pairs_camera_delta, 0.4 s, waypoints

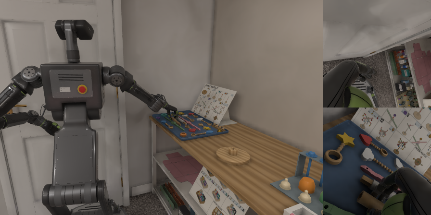R 94 88 1780, 14 94 32, 94 -22 25, 17, tips 15 32 126, 21 63 127, 2 64 128, -10 40 66, -21 39 60. L -631 161 1417, 92 38 -10, 6 -41 -91, 96, tips 15 12 123, 21 -106 124, 4 -106 125, -13 -107 122, -28 -104 102. Base. Camera 1383, 0 -96 -27

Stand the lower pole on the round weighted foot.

R: position x=+9 y=-47 z=-25 rotation rx=+0.5 ry=-0.1 rz=+2.0 grip=-15 thumb thumb_x=+2 thumb_y=+21 thumb_z=-7 index index_x=-1 index_y=-12 index_z=-4 middle middle_x=+1 middle_y=-6 middle_z=-1 ring ring_x=+0 ring_y=+0 ring_z=-1 little little_x=+0 little_y=+0 little_z=+0 | L: position x=+0 y=+0 z=+1 rotation rx=+0.1 ry=+0.0 rz=+0.1 thumb thumb_x=+0 thumb_y=+0 thumb_z=+0 index index_x=+0 index_y=+0 index_z=+0 middle middle_x=+0 middle_y=+0 middle_z=+0 ring ring_x=+0 ring_y=+0 ring_z=+0
